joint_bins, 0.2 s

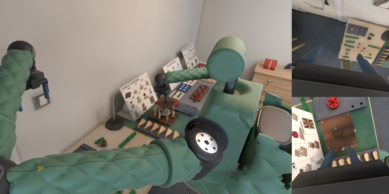R joints 44 81 -57 124 -118 97 -47, 567 -538 226, 0 -35 -94, -100 1 -1, 42. L joints 110 58 -92 103 104 -103 45, 742 363 574, 0 0 -100, 0 -100 0, 110. Torso joints 770. Base. Camera -8 764 1051, 42 -75 -50, -85 -52 6

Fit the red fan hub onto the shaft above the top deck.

126 143 133 119 144 111 117 98 128 128 128 128 128 128 128 255 128 128 128 128
